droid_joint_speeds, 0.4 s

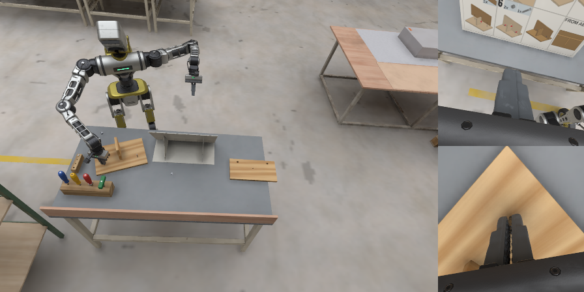R joints 69 34 -80 62 -104 80 60, 552 -260 44, 0 0 -100, -54 -84 0, 5. L joints 86 106 -68 125 -79 69 0, 366 397 309, 54 -20 -82, -34 -94 0, 0. Torso joints 422. Base. Camera 1583 -11 1437, -53 29 -79, 36 93 10

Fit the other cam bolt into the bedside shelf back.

[0.01, 0.01, 0.00, 0.04, -0.01, 0.01, 0.03, 0.82, 0.00, 0.01, 0.00, 0.00, 0.00, 0.00, 0.00, 1.00, 0.000, 0.000, 0.000, 0.000]
